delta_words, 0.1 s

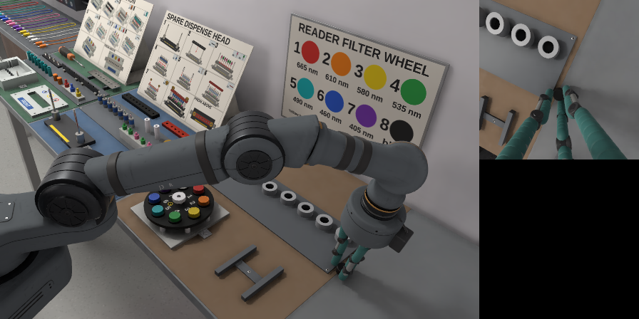R 235 685 583, -10 98 16, 95 4 32, 24. Base. Camera 705, 2 59 81, 100 -3 0

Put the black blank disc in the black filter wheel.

R left 2 up 6 away 1 tipaway 0 close 9
